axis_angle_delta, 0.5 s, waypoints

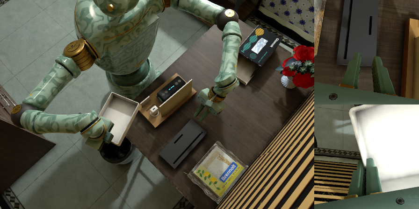R 448 -378 959, 1 0 -100, -39 92 0, 2. L 614 -19 876, -1 -59 -81, -100 5 -3, 20. Base. Camera 776 -329 1857, -31 20 -93, 67 74 -6

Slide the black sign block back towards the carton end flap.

right position: 0.0 0.1 0.0; rotation: -0.14 0.99 0.04 0.5; gripper: 0.4
left position: 1.6 -4.6 -4.5; rotation: -0.49 0.20 0.85 8.1
base: 0.0 0.0 0.0
